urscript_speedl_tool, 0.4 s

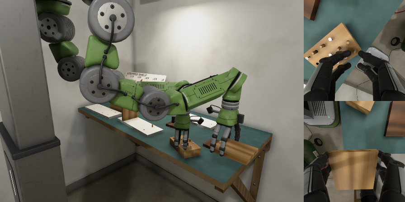R 287 373 679, 0 100 0, 70 0 71, 113, tips 19 -68 147, 18 62 148, -18 62 148, -18 -67 147. L 139 442 806, 0 100 0, -27 0 -96, 16, tips 18 16 147, 18 -16 146, -18 -16 147, -18 16 146. Base. Camera 503, 0 28 96, 100 0 0

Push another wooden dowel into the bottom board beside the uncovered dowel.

speedl(in_tool([0.000, 0.000, 0.000, 0.00, 0.00, 0.00]), a=5) # right
rq_move(56) # right
set_thumb([0.000, 0.000, 0.000]) # right
set_index([0.000, 0.000, 0.000]) # right
set_middle([0.000, 0.000, 0.000]) # right
set_ring([0.000, 0.000, 0.000]) # right
speedl(in_tool([0.000, 0.002, 0.017, 0.00, 0.00, 0.00]), a=5) # left
rq_move(221) # left
set_thumb([0.000, 0.000, 0.000]) # left
set_index([0.000, 0.000, 0.000]) # left
set_middle([0.000, 0.000, 0.000]) # left
set_ring([0.000, 0.000, 0.000]) # left
set_base([0.000, 0.000, 0.000])
